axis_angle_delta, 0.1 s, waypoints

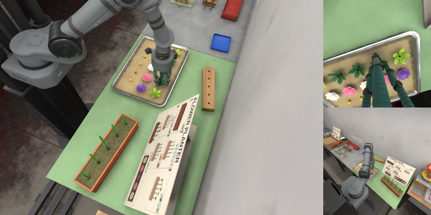R 510 230 26, 1 1 -100, 40 -92 0, 44. Base. Camera 715 -353 871, -15 45 -88, 93 37 3

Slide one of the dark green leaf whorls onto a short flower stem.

position: -0.2 -1.3 2.9; gripper: 3.5
base: 0.0 0.0 0.0
